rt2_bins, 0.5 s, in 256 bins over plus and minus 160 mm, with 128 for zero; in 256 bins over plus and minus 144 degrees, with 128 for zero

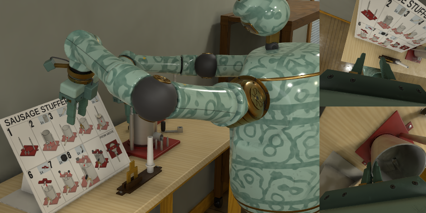R 600 -61 116, -10 5 -99, -50 -87 1, 4. L 460 400 295, 30 -16 -94, 7 -98 19, 40. Base. Camera -365 1354 727, 49 -82 -31, -86 -51 0

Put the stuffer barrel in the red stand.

0 128 128 119 128 128 128 255 128 128 128 128 128 128 162 128 128 128
